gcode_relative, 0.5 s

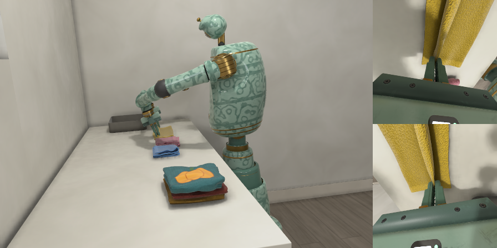R 499 -236 831, -32 -8 -95, 93 19 -33, 4. L 462 -22 831, -30 -6 -95, -93 -19 31, 4. Base. Camera 102 1774 1282, 10 -97 -22, -99 -9 -6

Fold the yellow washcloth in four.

T1 G91 G1 X1.3 Y-0.2 Z-0.8 A0.1 B-0.4 C0.0 S14.0
T2 G91 G1 X1.3 Y0.4 Z-1.1 A0.3 B-0.3 C0.0 S19.1
